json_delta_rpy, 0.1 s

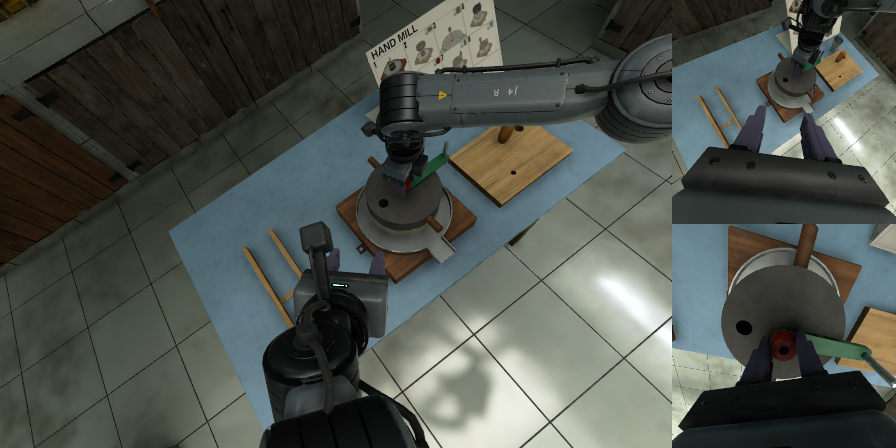R 661 -299 198, 0 0 -100, -13 -99 0, 35. L 637 -27 442, 19 -65 -73, -96 -27 0, 50. Base. Camera 539 77 867, 31 -31 -90, -90 -39 -18

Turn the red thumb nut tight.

{"right": {"position": {"x": -0.1, "y": -0.5, "z": -0.2}, "rotation": {"roll": 0.0, "pitch": 0.0, "yaw": -12.2}, "grip": 0.00}}
